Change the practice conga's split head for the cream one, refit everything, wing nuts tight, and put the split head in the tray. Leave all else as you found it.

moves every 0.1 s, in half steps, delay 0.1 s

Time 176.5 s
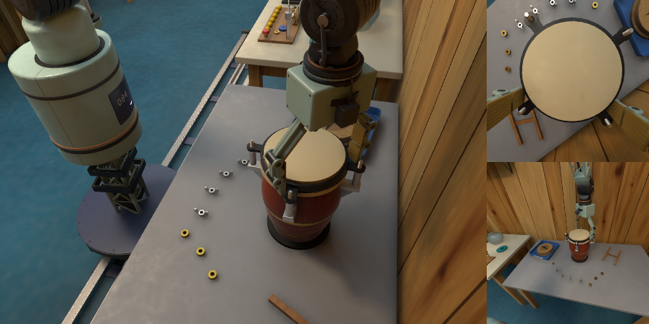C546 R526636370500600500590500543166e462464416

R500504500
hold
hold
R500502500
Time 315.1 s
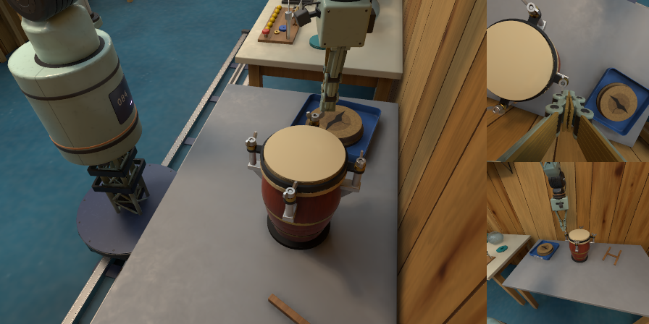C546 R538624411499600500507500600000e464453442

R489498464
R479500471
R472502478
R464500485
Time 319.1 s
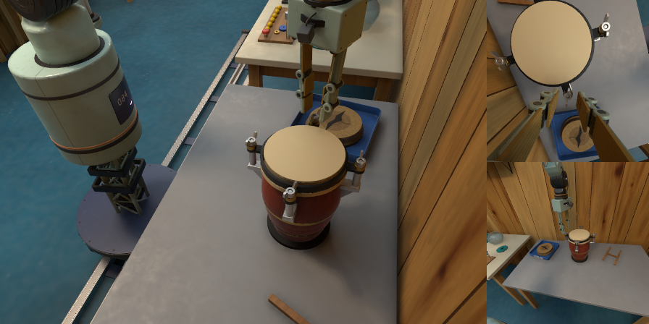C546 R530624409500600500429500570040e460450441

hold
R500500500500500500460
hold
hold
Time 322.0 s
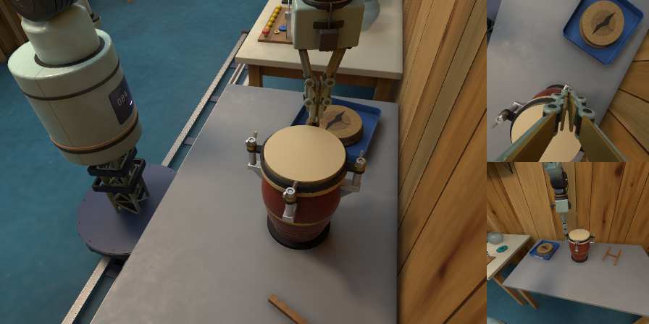C546 R530624409500600500599500489003e460450441

hold
hold
R498500501501504502518
hold
hold
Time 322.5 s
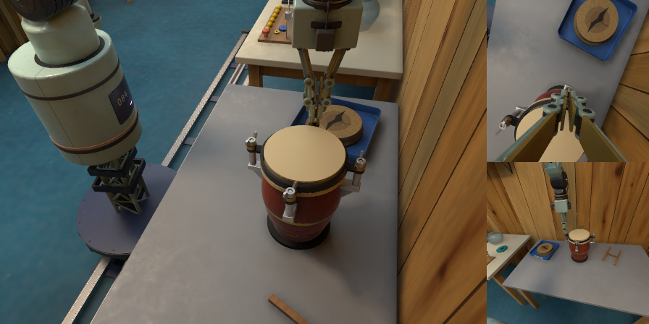C546 R530624409500600500599500487010e460450441

hold
hold
hold
R500470500500498500540
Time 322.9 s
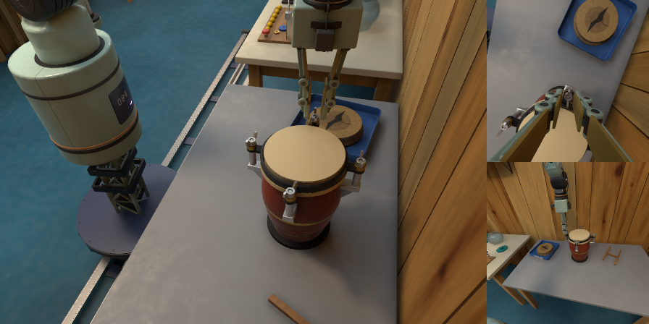C546 R530624409499600500599501486024e460450441

R497438499500488500540
R484410494500464500540
R467406485500442500540
R445412473500430500540
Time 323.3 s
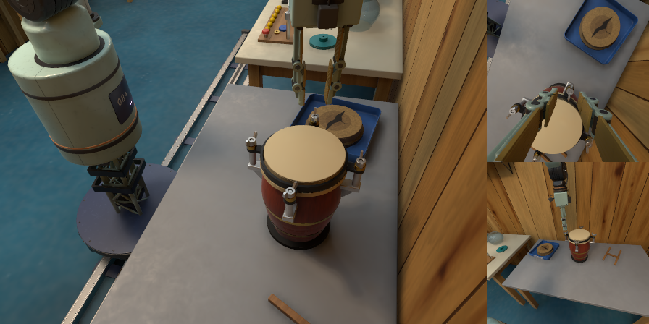C546 R527609408500600500600500509060e450442444

R428420468500426500540
R421430465501426502540
R421434465500428504540
R428440468500436504540
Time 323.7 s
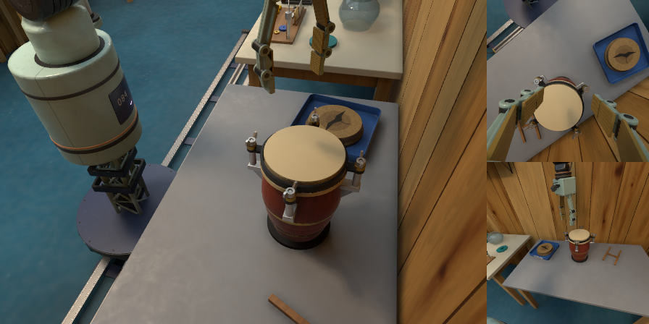C546 R511593401501600500581499558117e432432446

R440448472500444504540
R450458477499454503540
R458468482499466503530
R476484489498480504500
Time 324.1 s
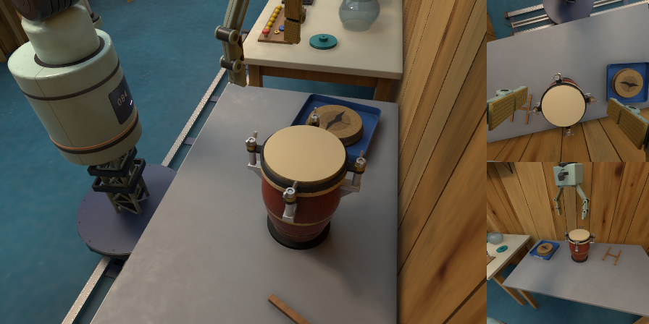C546 R500583396502600500556499583176e421426447

hold
hold
hold
R500500500501502502500
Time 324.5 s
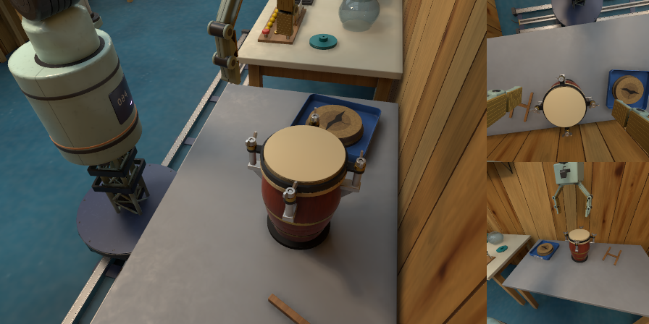C546 R500583396500600499554500584176e421426447

hold
hold
hold
hold
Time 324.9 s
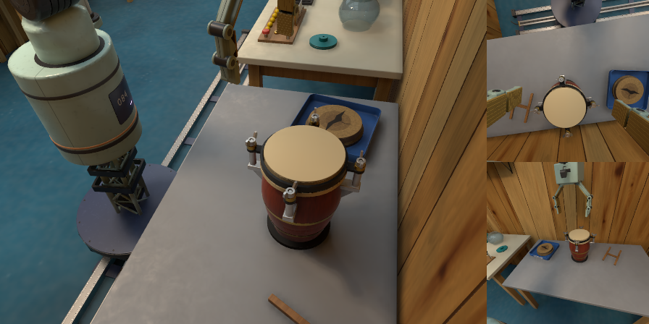C546 R500583396500600500555500584176e421427447

hold
hold
hold
hold
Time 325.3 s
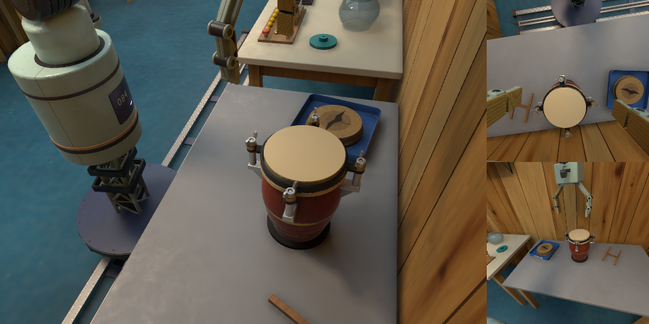C546 R500583396500600500555500584176e421427447

hold
hold
hold
hold
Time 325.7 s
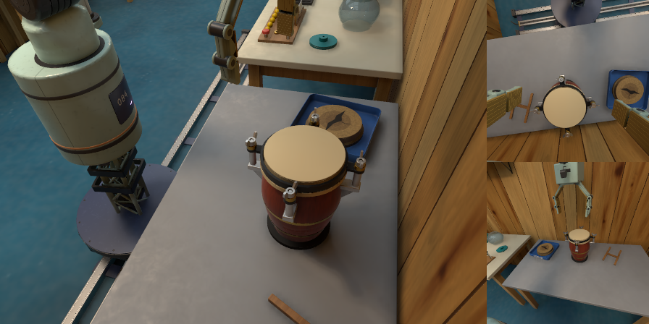C546 R500583396500600500555500584176e421427447

done
